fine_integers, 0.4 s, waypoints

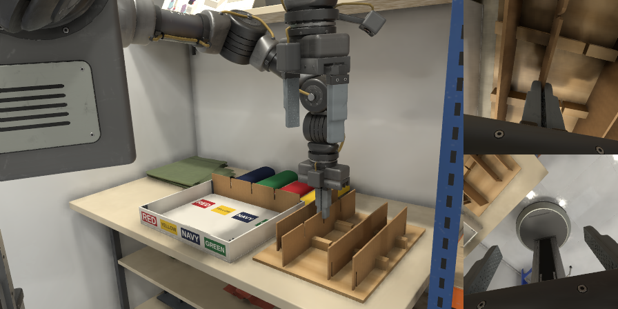R 382 -61 1151, 0 0 -100, 0 -100 0, 110. L 570 225 872, 0 0 -100, 50 -87 0, 2. Base. Camera 114 -545 1259, 28 92 -26, 95 -31 -6
38176,-6129,115125,-31413,-5,7,11000,56971,22471,87213,30321,8142,-31,245,0,0,0

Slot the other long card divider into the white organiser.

38185,-6165,115124,-31409,-3,-3,11000,55798,22958,95746,30053,9029,35,37,2,0,1
